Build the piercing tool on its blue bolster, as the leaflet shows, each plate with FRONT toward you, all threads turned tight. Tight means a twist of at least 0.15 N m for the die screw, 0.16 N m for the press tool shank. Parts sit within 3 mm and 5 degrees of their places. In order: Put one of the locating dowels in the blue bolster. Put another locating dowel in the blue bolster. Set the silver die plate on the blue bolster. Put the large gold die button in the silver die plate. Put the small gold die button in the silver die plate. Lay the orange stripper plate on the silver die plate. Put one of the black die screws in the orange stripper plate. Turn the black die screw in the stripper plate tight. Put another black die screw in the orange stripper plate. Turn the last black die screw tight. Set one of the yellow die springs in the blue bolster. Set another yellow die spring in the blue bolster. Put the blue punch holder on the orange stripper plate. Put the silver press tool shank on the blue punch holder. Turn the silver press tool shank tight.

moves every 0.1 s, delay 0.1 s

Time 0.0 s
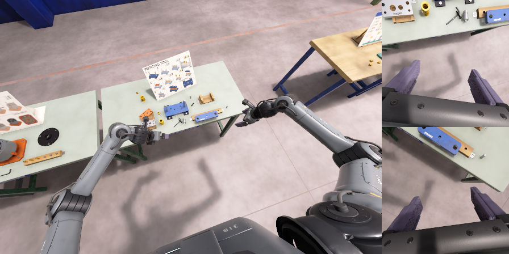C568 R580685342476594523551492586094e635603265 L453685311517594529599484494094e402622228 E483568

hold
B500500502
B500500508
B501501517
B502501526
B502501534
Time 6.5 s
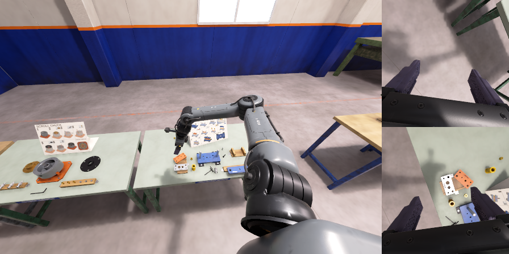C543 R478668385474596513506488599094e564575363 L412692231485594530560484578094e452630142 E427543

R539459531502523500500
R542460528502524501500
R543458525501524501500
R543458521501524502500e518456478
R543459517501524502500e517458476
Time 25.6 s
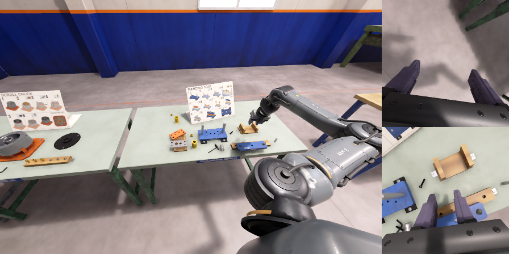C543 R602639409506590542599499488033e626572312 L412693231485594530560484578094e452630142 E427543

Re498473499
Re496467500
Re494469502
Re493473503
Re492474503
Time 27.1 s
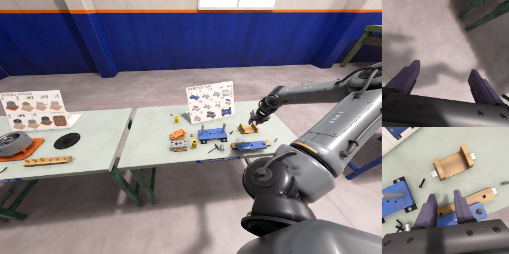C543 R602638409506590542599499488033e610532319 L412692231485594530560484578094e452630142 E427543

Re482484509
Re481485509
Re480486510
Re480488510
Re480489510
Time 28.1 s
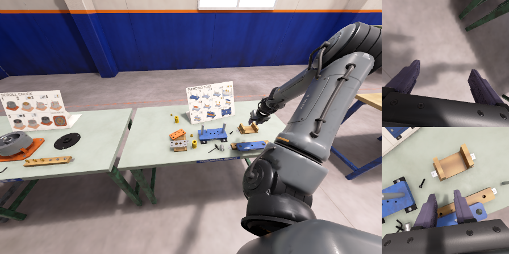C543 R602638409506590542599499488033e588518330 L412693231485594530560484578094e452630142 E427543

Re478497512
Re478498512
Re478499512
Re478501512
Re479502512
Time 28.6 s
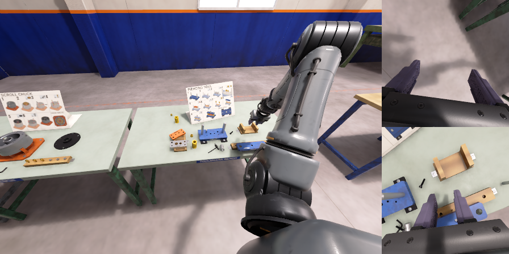C543 R602639409506590542599499488033e576517336 L412693231485594530560484578094e452630142 E427543

Re479503512
Re479505512
Re479506512
Re479507511
Re480508511
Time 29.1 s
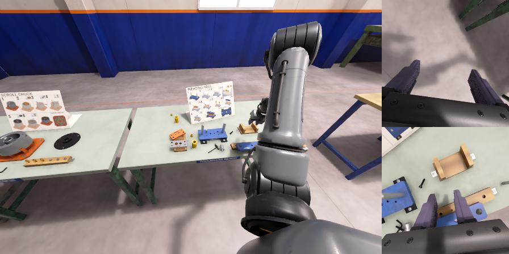C543 R602639409506590542599499488033e564519343 L412693231485594530560484578094e452630142 E427543

Re481510511
Re481511511
Re481512511
R507500499500501500500e487512510
R528500495501507500500e503512508
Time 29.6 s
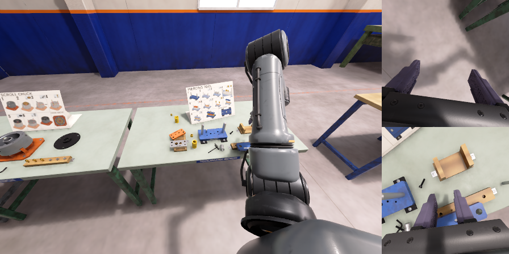C543 R602638409506590542599499488033e553524348 L412692231485594530560484578094e452630142 E427543

R548500491501512500500
R555501490501513500500
R554503490501514499500
R552510490502515499500
R548520491502515499500
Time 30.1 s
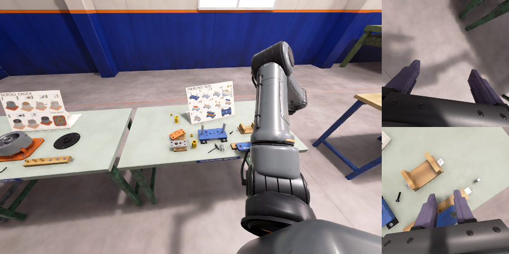C543 R628639404516590541594499465033e561531352 L412692231485594530560484578094e452630142 E427543

R540533492503515498500
R533541494503514498500
R527544494503513499500
R523538495503511499500
R514523497502507499500
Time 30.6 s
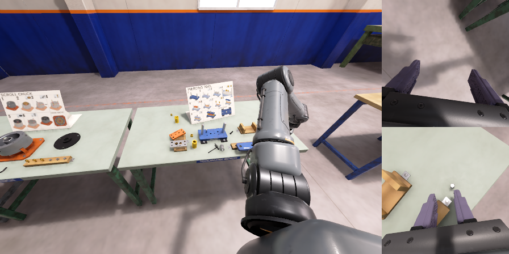C543 R648659401528587540581500442033e573548357 L412692231485594530560484578094e452630142 E427543

R505508499
R501501501500501499500
R500501500
hold
hold
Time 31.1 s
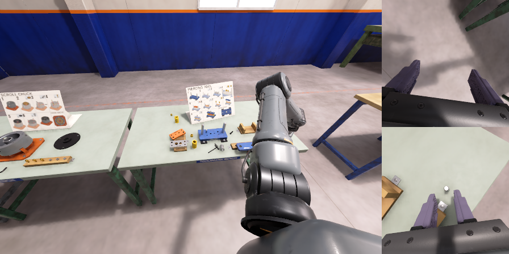C543 R651663400531587539579500438033e574553358 L412692231485594530560484578094e452630142 E427543

R506513506e501521505
R512526512e503540507
R510527510e502539505
R507518507e501529503
R504509504e501515501
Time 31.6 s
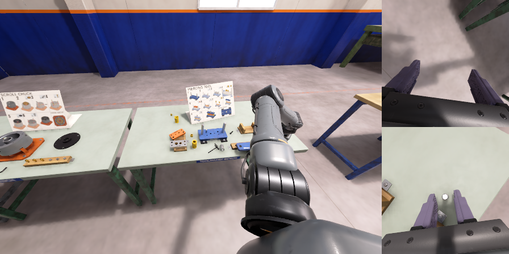C543 R654673404531587539579500438033e575566360 L412693231485594530560484578094e452630142 E427543

hold
R500500501
R500499501500500500466
hold
R500500500
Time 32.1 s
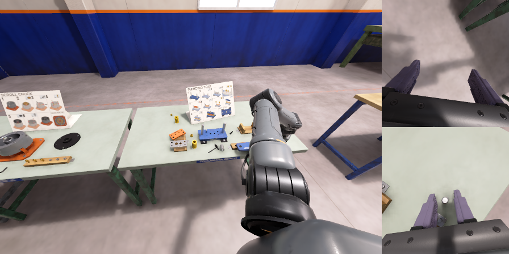C543 R655674405531587539579500438033e575570360 L412693231485594530560484578094e452630142 E427543

hold
hold
hold
hold
hold
R501482500
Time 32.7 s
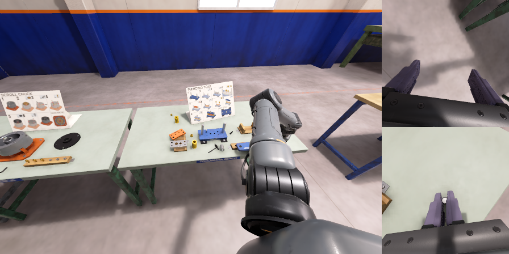C543 R655674405531587539579500438011e575570360 L412693231485594530560484578094e452630142 E427543

R500463500
R500450501e488472501
R500447500e487473500
R500446500e488472498
R498447501e488471496
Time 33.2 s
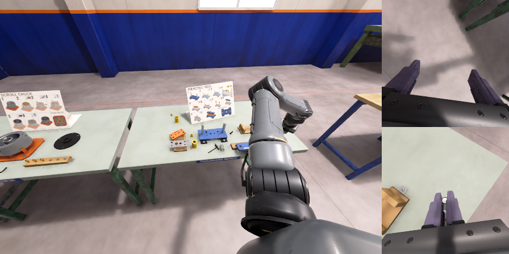C543 R655648405531586539579500438011e569555360 L412693231485594530560484578094e452630142 E427543

R489450503
R477457505
R461474507
R450492509
R446500510
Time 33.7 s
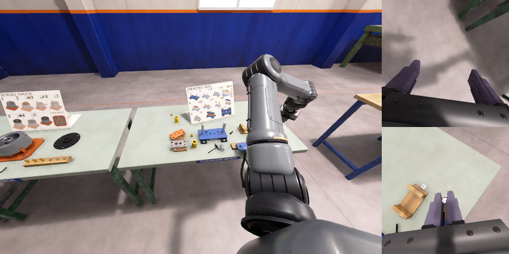C543 R642630407531586540579500438011e559540357 L412692231485594530560484578094e452630142 E427543

R446500510
R447500511
R447500511
R446500510
R446500510e466491489
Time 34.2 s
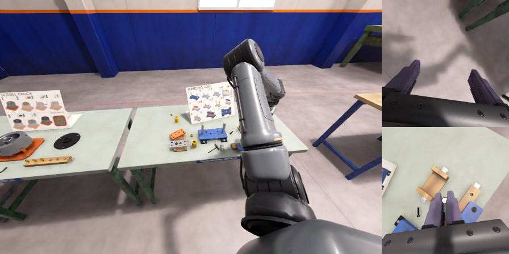C543 R609630413531587539579500438011e535528350 L412692231485594530560484578094e452630142 E427543

R446500511e467494489
R446500511e469495488
R446500511e471496487
R447501510e490485485
R448501510e517473485
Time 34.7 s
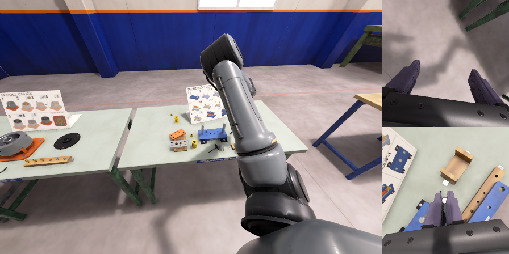C543 R582630419531587539579500438011e521526345 L412693231485594530560484578094e452630142 E427543

R449500510e524477489
R449504510e517490497
R451512510e513502506
R466528507e518515517
R484545503e519527525
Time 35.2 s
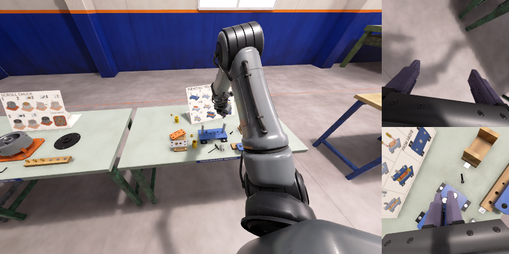C543 R554635424531587539579500438011e530518342 L412693231485594530560484578094e452630142 E427543

R495553501
R499554500
R500547500
R501537500
R501522500
